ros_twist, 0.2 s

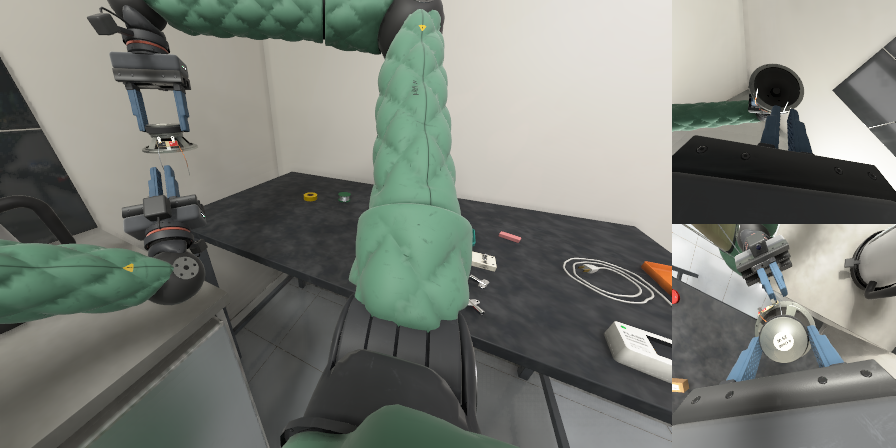R 598 -438 335, -13 21 -97, 84 54 1, 63. L 557 -376 254, 57 -54 62, 73 68 -8, 12. Camera 92 -92 378, 31 -82 -48, -94 -35 1

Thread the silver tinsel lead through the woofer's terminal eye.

right_twist: {linear: {x: 0.000, y: 0.000, z: 0.000}, angular: {x: 0.00, y: 0.00, z: 0.00}}
right_gripper: {position: 0.053}
left_twist: {linear: {x: 0.007, y: -0.007, z: 0.009}, angular: {x: 0.00, y: 0.00, z: 0.00}}
left_gripper: {position: 0.012}
